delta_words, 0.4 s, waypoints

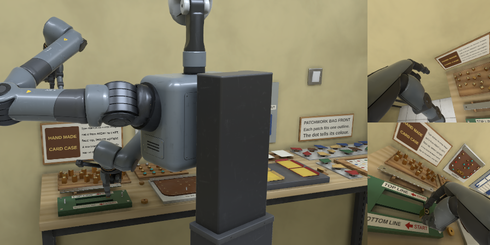R -262 518 1297, -5 99 16, 2 -16 99, 5, tips 16 31 123, 25 60 125, 6 45 63, -14 43 56. L -456 164 1371, 0 100 0, 62 0 -78, 71, tips 17 13 122, 29 -105 124, 6 -44 75, -13 -40 67. Base. Camera 578, 0 21 98, 100 0 0

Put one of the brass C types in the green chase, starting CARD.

R right 7 down 8 away 3 tipaway 2 cw 1 close 5t502509498i499491497m500500500r500500500 L right 0 close 1t500500500i500500500m500500500r500500500
